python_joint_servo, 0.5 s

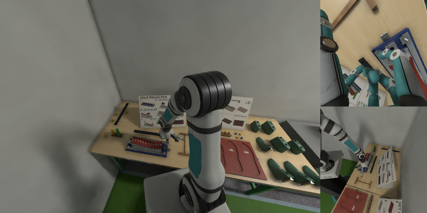R joints -6 18 137 -14 21 -48, 433 22 874, 9 -8 -99, 39 92 -4, 92, tips 0 -125 123, 31 -10 147, -9 -13 117, 13 -18 90, -31 -10 147. Torso joints 683. Base. Camera 21 168 1634, 71 -16 -69, -23 -97 0
arm.servo_j([-0.113, 0.316, 2.388, -0.237, 0.369, -0.842])
arm.gripper.move(0.092)
arm.move_thumb(0.000, -0.125, 0.123)
arm.move_index(0.031, -0.010, 0.147)
arm.move_middle(-0.009, -0.013, 0.117)
arm.move_ring(0.013, -0.018, 0.090)
arm.move_little(-0.031, -0.010, 0.147)
torso.move(0.683)
base.move(0.000, 0.000, 0.000)

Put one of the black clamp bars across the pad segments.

arm.servo_j([-0.073, 0.511, 2.096, -0.158, 0.579, -0.963])
arm.gripper.move(0.090)
arm.move_thumb(0.000, -0.124, 0.123)
arm.move_middle(-0.010, -0.014, 0.113)
arm.move_ring(0.012, -0.017, 0.093)
